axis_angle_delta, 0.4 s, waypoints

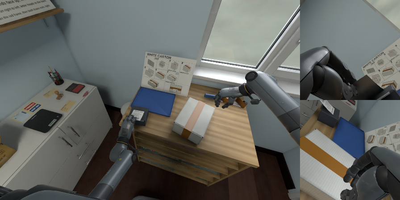R 647 -315 225, -2 -5 -100, 42 90 -5, 13, tips 17 32 123, 25 62 125, 6 61 124, -14 62 121. L 542 180 119, 90 -5 -43, -43 2 -90, 0, tips 17 -40 123, 24 -52 125, 6 -52 125, -13 -47 120. Base. Camera 128 13 781, 66 11 -74, 16 -99 0

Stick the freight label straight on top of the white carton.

right position: 0.0 0.0 0.0; gripper: 1.3; thumb: 0.0 0.0 0.0; index: 0.0 0.0 -0.1; middle: 0.0 0.0 0.0; ring: 0.0 0.0 0.0
left position: 0.1 0.0 5.1; gripper: 0.1; thumb: 0.2 -1.2 -0.4; index: -0.1 0.6 -0.2; middle: 0.0 0.3 -0.1; ring: 0.0 0.0 0.1
base: 0.0 0.0 0.0
